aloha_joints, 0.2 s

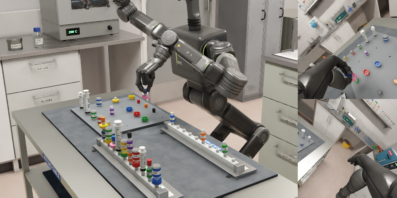R joints 148 65 -77 89 -84 115 -154, 370 -396 1273, 0 0 -100, 100 0 0, 96, tips 15 -12 123, 21 106 124, 4 106 125, -13 107 122, -28 104 102. L joints 82 59 -50 129 65 -97 56, 450 230 1001, 5 1 -100, -100 5 -5, 4, tips 14 -35 124, 24 -53 125, 6 -56 125, -10 -43 56, -22 -42 51. Torso joints 214. Base. Camera 1241 1654 1534, -46 -82 -33, -87 50 -2
[1.434, 1.031, -0.868, 2.244, 1.141, -1.685, 0.971, 0.04, 0.014, -0.035, 0.124, 0.024, -0.053, 0.125, 0.006, -0.056, 0.125, -0.010, -0.043, 0.056, -0.022, -0.042, 0.051, 2.575, 1.136, -1.349, 1.556, -1.467, 2.008, -2.686, 1.00, 0.015, -0.012, 0.123, 0.021, 0.106, 0.124, 0.004, 0.106, 0.125, -0.013, 0.107, 0.122, -0.028, 0.104, 0.102, 0.214, 0.000, 0.000, 0.000]

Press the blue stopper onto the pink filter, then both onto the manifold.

[1.393, 1.202, -0.792, 2.209, 1.237, -1.600, 0.837, 0.00, 0.017, -0.053, 0.118, 0.022, -0.045, 0.122, 0.006, -0.046, 0.120, -0.010, -0.043, 0.056, -0.021, -0.041, 0.051, 2.575, 1.136, -1.349, 1.557, -1.468, 2.008, -2.686, 1.00, 0.015, -0.012, 0.123, 0.021, 0.106, 0.124, 0.004, 0.106, 0.125, -0.013, 0.107, 0.122, -0.028, 0.104, 0.102, 0.214, 0.000, 0.000, 0.000]
